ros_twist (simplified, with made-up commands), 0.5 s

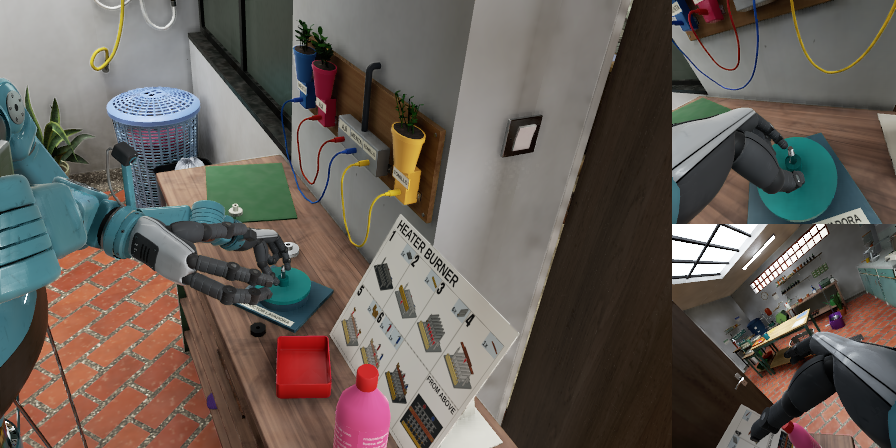R 508 -108 449, 92 30 -25, 31 -95 -3, 96, tips 15 -12 123, 21 106 124, 4 106 125. L 536 347 73, 45 -21 -87, -43 -90 0, 26, tips 15 -18 124, 15 -75 125, 6 -43 74. Base. Camera 559 -697 877, 7 84 -54, 100 -6 5

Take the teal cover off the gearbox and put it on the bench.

right_twist: {linear: {x: 0.000, y: 0.000, z: 0.000}, angular: {x: 0.00, y: 0.00, z: 0.00}}
right_gripper: {position: 0.096}
right_thumb: {thumb_x: 0.000, thumb_y: 0.000, thumb_z: 0.000}
right_index: {index_x: 0.000, index_y: 0.000, index_z: 0.000}
right_middle: {middle_x: 0.000, middle_y: 0.000, middle_z: 0.000}
left_twist: {linear: {x: 0.006, y: -0.003, z: -0.017}, angular: {x: 0.00, y: 0.00, z: 0.00}}
left_gripper: {position: 0.024}
left_thumb: {thumb_x: 0.001, thumb_y: -0.003, thumb_z: -0.001}
left_index: {index_x: 0.000, index_y: 0.005, index_z: 0.000}
left_middle: {middle_x: 0.000, middle_y: 0.000, middle_z: 0.000}
cmd_vel: {linear: {x: 0.000, y: 0.000}, angular: {z: 0.000}}
